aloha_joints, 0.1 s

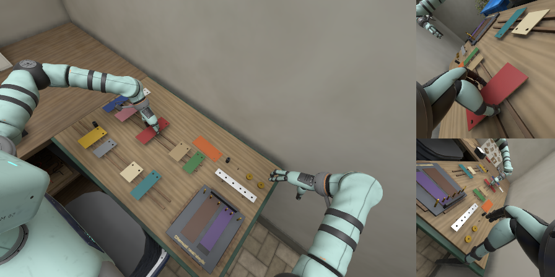R joints 75 69 -47 55 160 -121 -41, 554 -382 1025, 0 0 -100, 0 100 0, 81, tips 13 -10 103, 18 89 104, 3 90 105. L joints 74 67 -76 96 136 -60 -44, 487 175 877, -1 -1 -100, 1 100 -1, 34, tips 13 -7 104, 13 -71 105, 5 -37 59. Torso joints 225. Base. Camera 220 -240 1599, 47 24 -85, 61 -79 11
[1.297, 1.163, -1.328, 1.681, 2.369, -1.041, -0.775, 0.42, 0.013, -0.007, 0.104, 0.013, -0.071, 0.105, 0.005, -0.037, 0.059, 1.311, 1.200, -0.823, 0.964, 2.793, -2.105, -0.713, 1.00, 0.013, -0.010, 0.103, 0.018, 0.089, 0.104, 0.003, 0.090, 0.105, 0.225, 0.000, 0.000, 0.000]

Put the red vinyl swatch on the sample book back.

[1.319, 1.177, -1.321, 1.694, 2.384, -1.062, -0.750, 0.23, 0.013, -0.023, 0.103, 0.014, -0.055, 0.103, 0.005, -0.037, 0.057, 1.311, 1.200, -0.823, 0.965, 2.793, -2.105, -0.713, 1.00, 0.013, -0.010, 0.103, 0.018, 0.089, 0.104, 0.003, 0.090, 0.105, 0.225, 0.000, 0.000, 0.000]
